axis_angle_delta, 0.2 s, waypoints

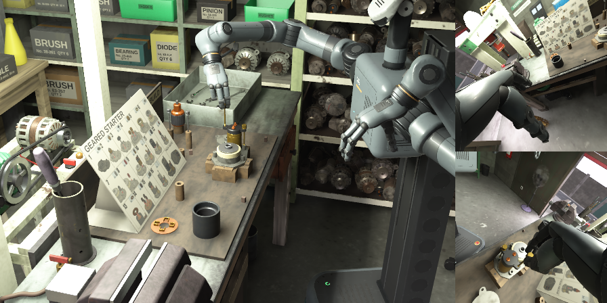R 544 -175 1030, -14 4 -99, -1 100 4, 7, tips 17 34 123, 24 57 124, 6 57 124, -14 43 57. L 249 422 1176, 0 1 -100, -100 0 0, 96, tips 17 13 122, 29 -106 123, 6 -107 125, -18 -107 121. Base. Camera 677 1584 1848, -7 -87 -49, -100 8 -1

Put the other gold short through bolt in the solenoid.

right position: 0.0 0.0 -1.7; gripper: 0.0; thumb: 0.0 1.0 -0.3; index: 0.0 -0.3 -0.1; middle: 0.0 -0.8 -0.4; ring: 0.0 0.0 0.0
left position: 0.0 0.0 0.0
